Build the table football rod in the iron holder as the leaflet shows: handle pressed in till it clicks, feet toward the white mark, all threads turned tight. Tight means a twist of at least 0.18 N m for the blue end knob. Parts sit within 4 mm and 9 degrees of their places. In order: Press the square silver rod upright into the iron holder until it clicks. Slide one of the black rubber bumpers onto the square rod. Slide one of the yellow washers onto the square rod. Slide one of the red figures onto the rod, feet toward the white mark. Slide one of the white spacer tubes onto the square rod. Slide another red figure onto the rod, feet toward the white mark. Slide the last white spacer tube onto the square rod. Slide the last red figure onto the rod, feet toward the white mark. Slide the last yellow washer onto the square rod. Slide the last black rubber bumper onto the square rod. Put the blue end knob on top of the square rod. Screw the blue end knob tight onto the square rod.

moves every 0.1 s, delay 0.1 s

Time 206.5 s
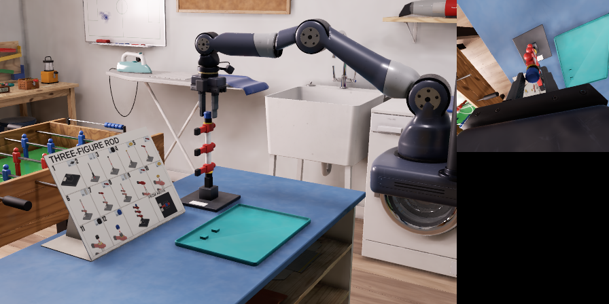C515 R485594709500600500586500449037e563526677

R501499500500446500500
R501499500501451500500
R501499500501469500500
R501499500500488500500
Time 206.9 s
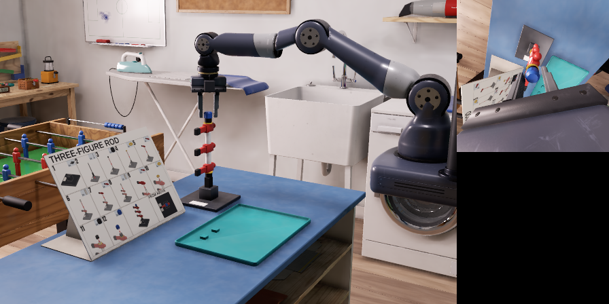C515 R484594709500600500598500521037e563527677

hold
R502499500500501500483
R502499500
hold
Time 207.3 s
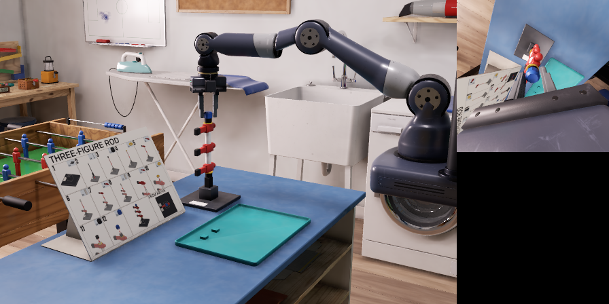C515 R484594709500600500597500525028e562527677

hold
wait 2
R501499500500523501490
R501499500499545501500
R501499500499554501500
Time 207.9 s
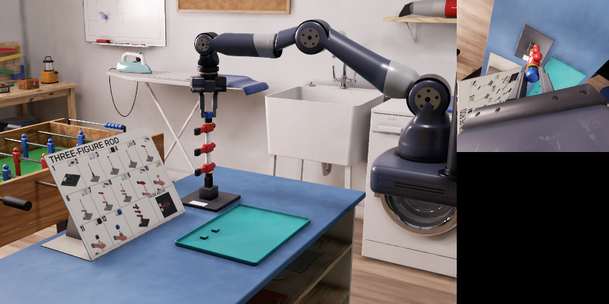C515 R484594709500600500599500512027e563527677

R501499500499554501500
R501499500499554501500
R502499500499553501500
R502500500500554501500
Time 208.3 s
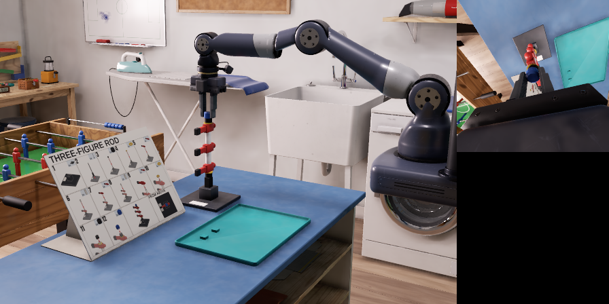C515 R484594709500600500577500436027e562527677

R502500500500555500500
R502500500499555500500
R502500500499555500500
R502500500499556500500
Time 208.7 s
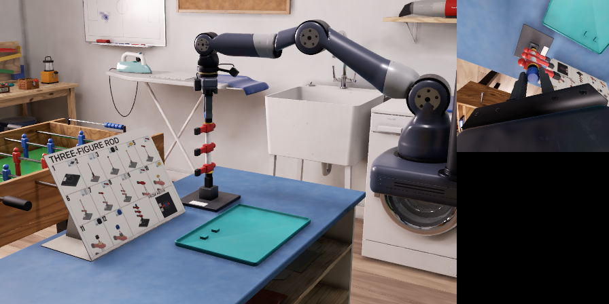C515 R484594709500600500506500400027e562527677

R502500500499554501500
R502500499499550501500
R502500499499544500500
R502500499499536500500
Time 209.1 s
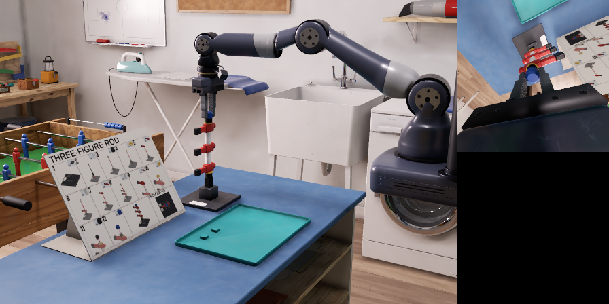C515 R484594709500600501433501426027e563527677

R502499499499529501500
R502499499499517501500
hold
hold
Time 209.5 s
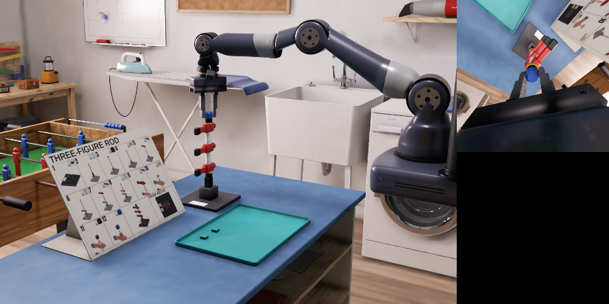C515 R484594709500600501408501460027e563527677

R501499499499509500500
R501499499499519500500
R502499499499522501500
R502499499499521501500
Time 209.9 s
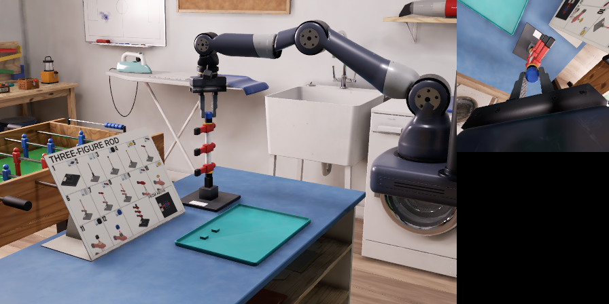C515 R484594709501600500404501473027e562527677

R501499499499513500500
hold
hold
R502499500500501501517
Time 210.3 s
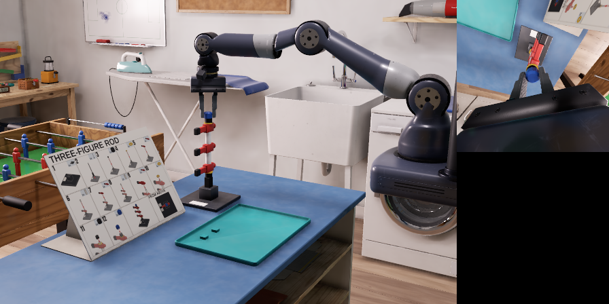C515 R484594709501600500400501492027e562527678

hold
hold
R501499500500500500500
hold
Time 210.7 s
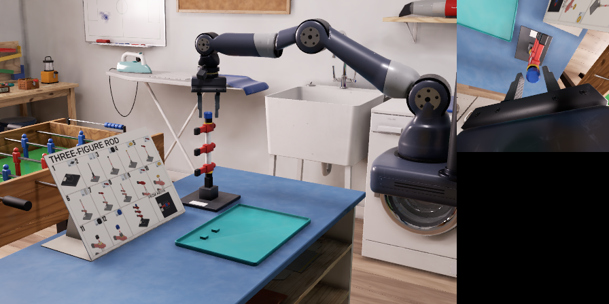C515 R485594709500600500400500493044e563526677

hold
R501492500500500500516
R502484500
R506476498501500502500
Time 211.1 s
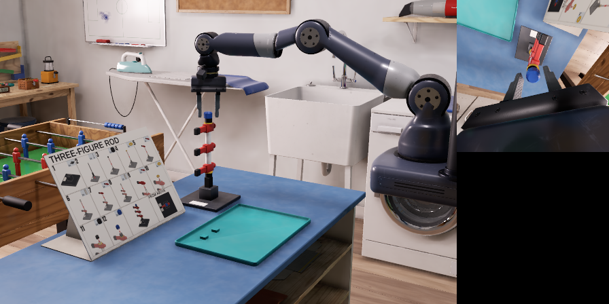C515 R484593709500600500400500492044e563527677

R510473497502499505500
R516479494503499509500
R521489492504499511500
R525492491505499512500
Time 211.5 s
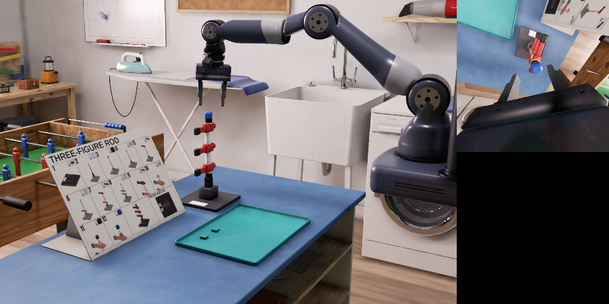C515 R488584708493600503401493492060e570513674

R528492490506500514500
R531492488506500516500
R529493489505500514500
R525494491504501512500
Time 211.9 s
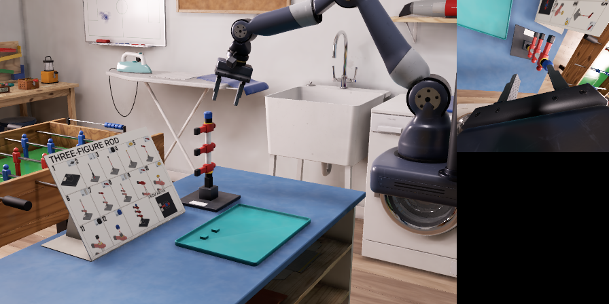C515 R499580703472595511404473489060e589492667

R519495493503501509500
R514496495502501506500
R509498497502500504500
R506498498501500502500
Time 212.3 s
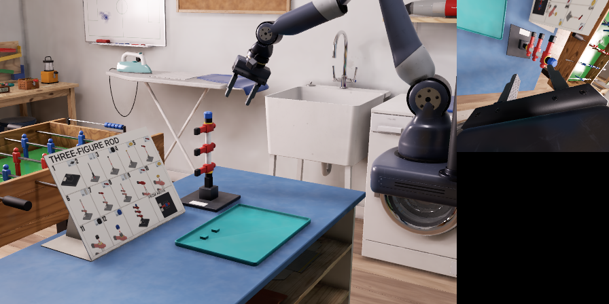C515 R508578700459589517409460489060e600484662

R503499499500500501500
R501499500
hold
hold
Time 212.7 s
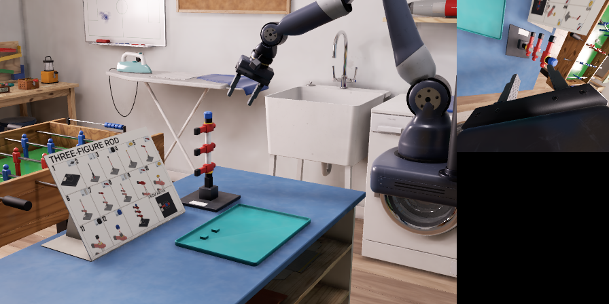C515 R509578699456588517410458488060e602483662

hold
hold
hold
hold
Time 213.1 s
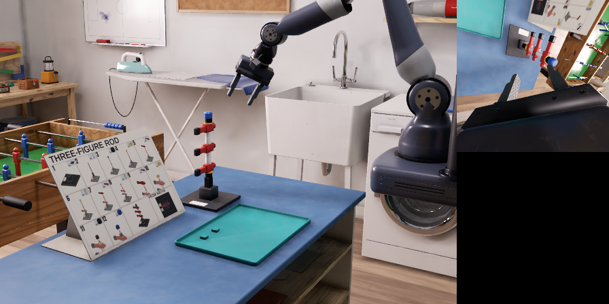C515 R509578699457588517410458488060e602483662

hold
hold
hold
hold
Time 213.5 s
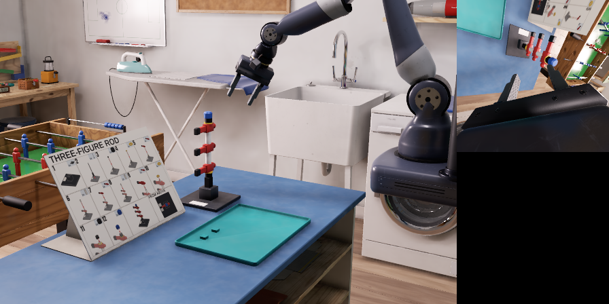C515 R509578699457588517410458488060e602483662

done
